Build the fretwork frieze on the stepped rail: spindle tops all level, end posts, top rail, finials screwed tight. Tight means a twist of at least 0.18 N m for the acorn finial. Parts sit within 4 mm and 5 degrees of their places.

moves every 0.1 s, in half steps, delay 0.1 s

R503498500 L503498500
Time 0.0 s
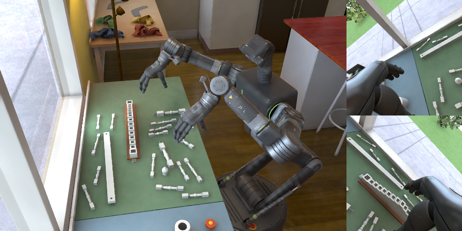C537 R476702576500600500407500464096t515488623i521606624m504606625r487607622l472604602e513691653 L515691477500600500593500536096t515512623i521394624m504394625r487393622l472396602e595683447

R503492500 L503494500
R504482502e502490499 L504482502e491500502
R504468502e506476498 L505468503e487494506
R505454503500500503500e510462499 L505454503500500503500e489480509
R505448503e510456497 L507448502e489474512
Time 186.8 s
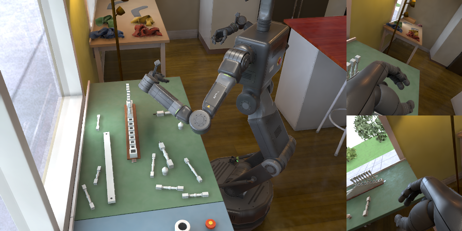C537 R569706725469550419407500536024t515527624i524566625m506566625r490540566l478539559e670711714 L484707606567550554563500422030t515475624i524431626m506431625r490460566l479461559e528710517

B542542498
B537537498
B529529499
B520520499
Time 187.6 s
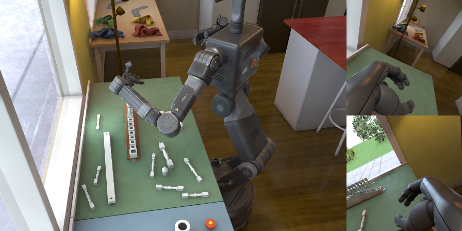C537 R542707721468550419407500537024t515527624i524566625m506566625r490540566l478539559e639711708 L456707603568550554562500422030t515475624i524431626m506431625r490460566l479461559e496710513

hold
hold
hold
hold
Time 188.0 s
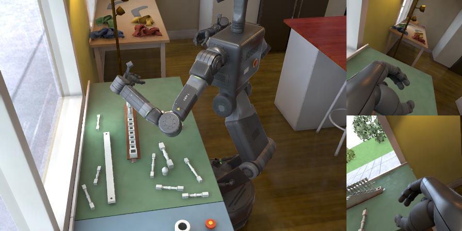C537 R542706721468550420407500537024t515527624i524566625m506566625r490540566l478539559e639711709 L456707603568550554562500422030t515475624i524431626m506431625r490460566l479461559e496710513

hold
hold
L495504488497498503500t500499500i500501500
L487510475493494504500t500495499i500504499m500503499r500500499l500500499
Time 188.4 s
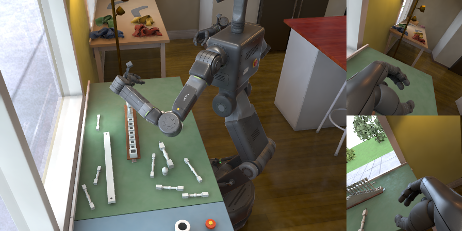C537 R542706721468550420407500537024t515527624i524566625m506566625r490540566l478539559e639711709 L456706603568550554562500422030t515475624i524431626m506431625r490460566l479461559e496710513

L475522448485488507500t500499500i500501500m500501500r500501500l501500500
L465532428479484510500r500500501
L457540408473480512500r500500501l500500501
L453544401470478515500
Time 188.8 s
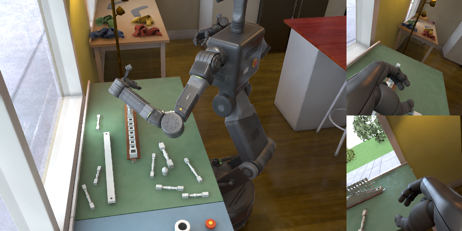C537 R542706721468550420407500537024t515527624i524566625m506566625r490540566l478539559e639711709 L451711592561559553568496427027t515474624i524432626m506432625r490460566l479461559e499708509

L450544398469476516500
L450546398469476516500
L450546398468476514500
L452546399468476514500
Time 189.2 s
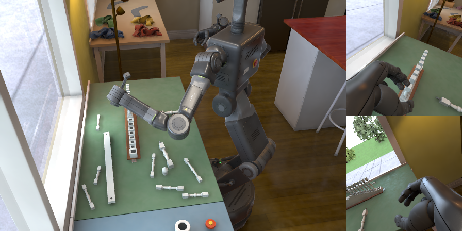C537 R542706721468550420407500537024t515527624i524566625m506566625r490540566l478539559e639711709 L441721573546574549580490440027t515474624i524432626m506432625r490460567l479461560e504704502

L452544399466476516500
L450546401467476517500
L450546401467476517500
L451548402469476516500
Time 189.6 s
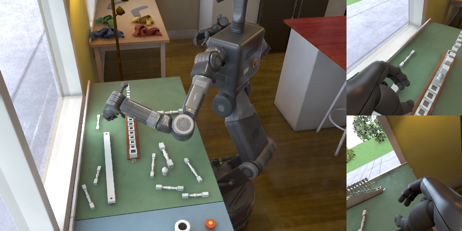C537 R542706721468550420407500537024t515527624i524566625m506566625r490540566l478539559e639711709 L432730553531587538589487456027t515474624i524432626m506432625r490460567l479461560e509702499

L451546402468476514500e512488487
L451548402466476516500
L449546402467476517500
L449548402469476516500
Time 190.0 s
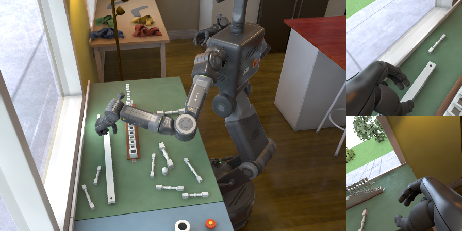C537 R542706721468550420407500537024t515527624i524566625m506566625r490540566l478539559e639711709 L423739534518596523596489473027t515474624i524432626m506432625r490460567l479461560e511701497

L450548404469476516500
L451552405469476516500
L461564426470478515500
L470574446472480513500
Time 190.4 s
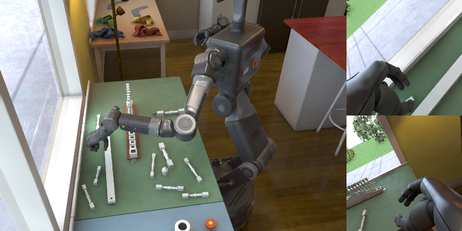C537 R542706721468550420407500537024t515527624i524566625m506566625r490540566l478539559e639711709 L413749514506600506599494490027t515474624i524432626m506432625r490460567l479461560e511701497

L485568476478484511500
L494550492486490509500
L498526504
hold
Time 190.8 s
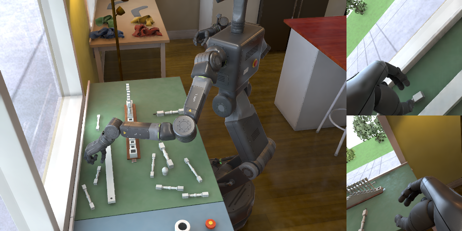C537 R542706721468550420407500537024t515527624i524566625m506566625r490540566l478539559e639711709 L410760509500600494600500499027t515474624i524432626m506432625r490460567l479461560e511705499

hold
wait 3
L498506501
L498516501
L497528503499500498500
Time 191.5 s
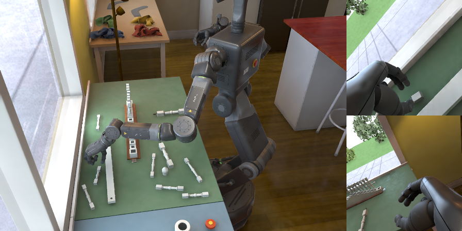C537 R542706721468550420407500537024t515527624i524566625m506566625r490540566l478539559e639711709 L410761509500600494600500499027t515474624i524432626m506432625r490460567l479461560e511705500

L497534503
L497534503
L500532503
L500526503
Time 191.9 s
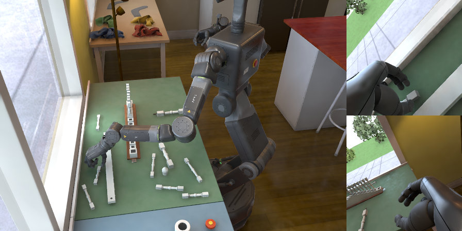C537 R542706721468550420407500537024t515527624i524566625m506566625r490540566l478539559e639711709 L410767509501600493600499499027t515474624i524432626m506432625r490460567l479461560e510707502

L500520503
L498512501
hold
hold
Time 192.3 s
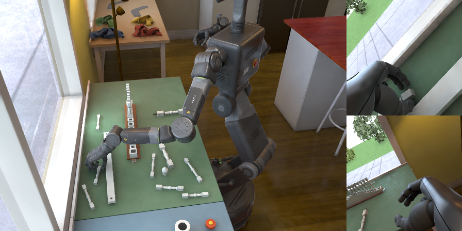C537 R542706721468550420407500537024t515527624i524566625m506566625r490540566l478539559e639711709 L410772509500600493600499499027t515474624i524432626m506432625r490460567l479461560e510709503

Lt500498500i500503500m500503500
Lt500495500i500506500m500505500
Li500506500m500505500
Lt500496500i500506500m500505500
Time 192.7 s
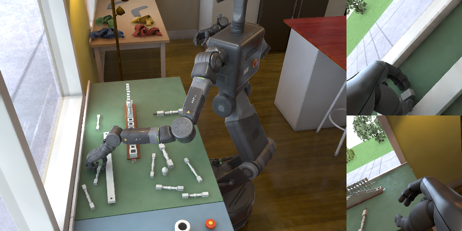C537 R542706721468550420407500537024t515527624i524566625m506566625r490540566l478539559e639711709 L410772509500600493600500499022t515472624i524435626m506434625r490460567l479461560e510709503

Lt500496500i500506500m500505500
Lt500496500i500506500m500505500
Lt500501500i500501499m500505500
Lt500496499i499504499m500502499r500500499
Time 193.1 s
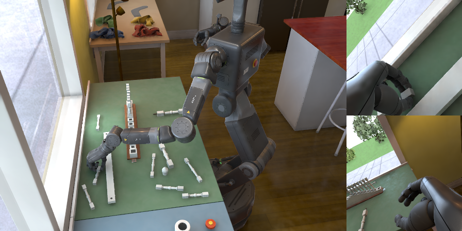C537 R542706721468550420407500537024t515527624i524566625m506566625r490540566l478539559e639711709 L410772509500600493600500499013t515469625i524441626m506440626r490460567l479461560e510709503

Lt501487496i499506498m500504498r500500497l500500498
Lt502479493i498510497m499506496l501500497
L498496501t503478492i498510496m499508496r500500497
L501486502t503479493i498511496m499509496r500500497l501499497e501488492
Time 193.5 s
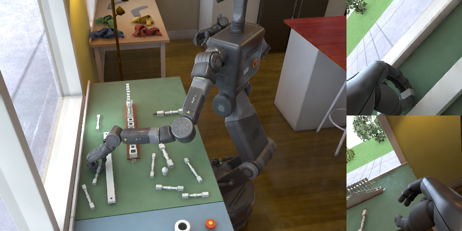C537 R542706721468550420407500537024t515527624i524566625m506566625r490540566l478539559e639711709 L410772509500600493600500499011t515467624i524442626m506441625r490460564l479461558e510709503

L501468502r500500497
L508442509504500502500r500500497l500500498
L514422520511498501500r500500497l500500498
L524424535524498501500
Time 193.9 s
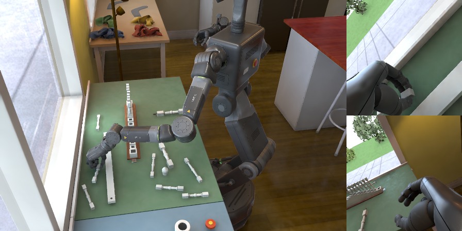C537 R542706721468550420407500537024t515527624i524566625m506566625r490540566l478539559e639711709 L410767509500600494600500499010t515467624i524442626m506441625r490460561l479460555e511707501

L530436548535496502500r500499497l500499498
L534454555541496502500
L532458557542496504500
L532460557541498502500r500499499l500499498
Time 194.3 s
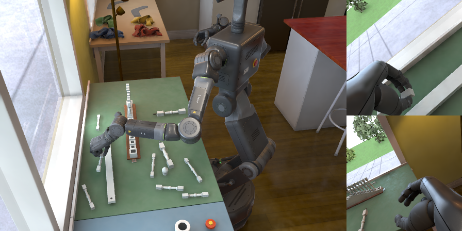C537 R542706721468550420407500537024t515527624i524566625m506566625r490540566l478539559e639711709 L415754518498599513600502502010t515467624i524442626m506441625r490459557l478459553e517707499

L531462555543498501500
L531462555543498501500
L531464555544496502500r499498499
L531464555544496502500
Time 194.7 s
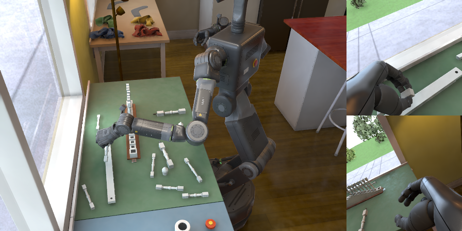C537 R542706721468550420407500537024t515527624i524566625m506566625r490540566l478539559e639711709 L421747529496592539600502504010t515467624i524442626m506441625r490459556l478458551e524712500

L531464555544496502500
L529464556542498504500
L529466556542498504500
L531466558544498502500
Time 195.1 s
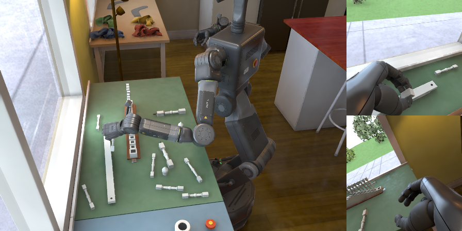C537 R542706721468550420407500537024t515527624i524566625m506566625r490540566l478539559e639711709 L427740540493578563600503507010t515467624i524442626m506441625r490457556l478458551e531718504

L531466555544496502500
L529466556544496502500
L531466558542496504500
L532466559541498502500
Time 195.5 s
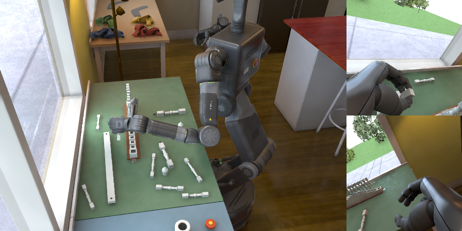C537 R542706721468550420407500537024t515527624i524566625m506566625r490540566l478539559e639711709 L433732551490557582599503511010t515467624i524442626m506441625r490457556l478458551e538724511

L532466559541498502500
L532466562544498502500
L530468564542496504500
L526484567541496502500e538528557
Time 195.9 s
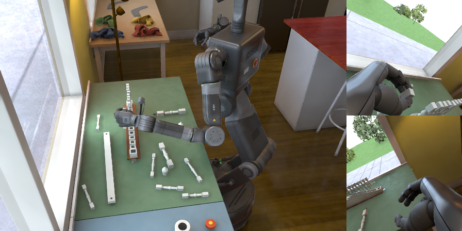C537 R542706721468550420407500537024t515527624i524566625m506566625r490540566l478539559e639711709 L439725563487533594599502513010t515467624i524442626m506441625r490457556l478458551e544731520

L518504568535498502500e532518541
L508524553527500501500e521506516
L501528536517500501500e511500501
L497520515e503496495
